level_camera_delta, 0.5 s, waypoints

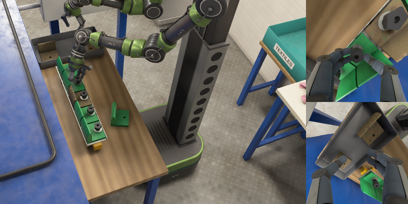R -270 1421 1580, 0 100 0, 95 0 -31, 48, tips 0 -33 146, 12 32 147, -12 32 147. L -216 1483 1271, 0 100 0, -48 0 -88, 26, tips 0 23 144, 12 -21 146, -12 -20 146. Base. Camera 2438, 9 79 61, 99 -11 0

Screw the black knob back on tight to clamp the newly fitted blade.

R500501499500500500500t500500500i500501500m500500500 L502499499500501500515t500507500i500493500m500491500 B500500500
